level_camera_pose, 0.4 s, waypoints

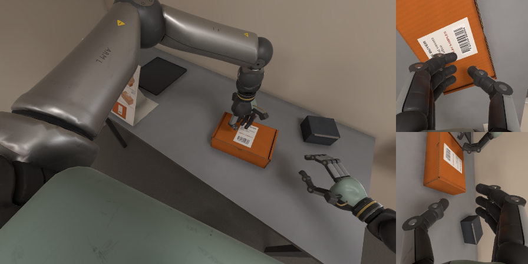R 355 510 226, -36 36 86, 22 -86 45, 46, tips 0 -32 145, 23 31 147, 0 31 147, -23 31 146. L 166 545 425, 5 100 -3, -80 2 -59, 18, tips 0 19 145, 23 -17 147, 0 -17 147, -23 -17 147. Base. Head 24 54. Camera 690, 0 81 58, 100 0 0
R589627306464536586522414545046t500500500i500500500m500500500r500500500 L542636356505600497420502441018t500500500i500500500m500500500r500500500 B500500500 E500500

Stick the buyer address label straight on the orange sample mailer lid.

R589626307464536586522414545059t500493500i500507500m500506500r500507500 L528625369512599488426501433050t500516500i500484500m500484500r500484500 E499500
